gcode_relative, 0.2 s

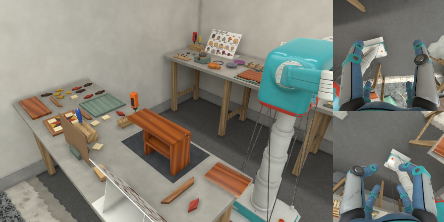R 378 -243 404, -1 0 -100, -96 29 1, 60, tips 0 -36 123, 37 0 123, 0 37 123, -37 0 123. L 382 241 410, 1 0 -100, 85 53 1, 126, tips 0 73 124, 73 0 123, 0 -73 123, -73 0 123. Base. Camera 350 -1319 967, -61 59 -52, 70 71 -2

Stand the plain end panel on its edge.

T1 G91 G1 X0.2 Y0.0 Z-0.1 A0.0 B0.0 C0.0 S60.4
T2 G91 G1 X-0.6 Y-0.1 Z0.2
M100 (base) 0.4 1.0 -1.0
